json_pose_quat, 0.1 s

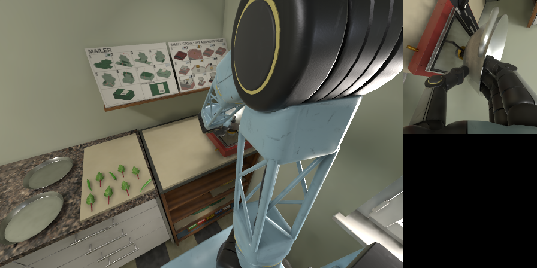R 579 -275 225, 46 -68 -58, 32 -48 82, 0, tips 0 -13 175, 30 13 179, 0 10 178, -30 14 179. Camera 17 164 724, 70 -35 -63, -45 -89 0
{"arm": {"position": [0.579, -0.275, 0.225], "rotation": [0.440, 0.848, 0.262, 0.136], "gripper": 0.000, "thumb": [0.000, -0.013, 0.175], "index": [0.030, 0.013, 0.179], "middle": [0.000, 0.010, 0.178], "ring": [-0.030, 0.014, 0.179]}}

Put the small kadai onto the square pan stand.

{"arm": {"position": [0.577, -0.279, 0.227], "rotation": [0.447, 0.845, 0.260, 0.137], "thumb": [0.000, 0.004, 0.168], "index": [0.030, -0.007, 0.169], "middle": [0.000, -0.002, 0.172], "ring": [-0.030, -0.005, 0.169]}}
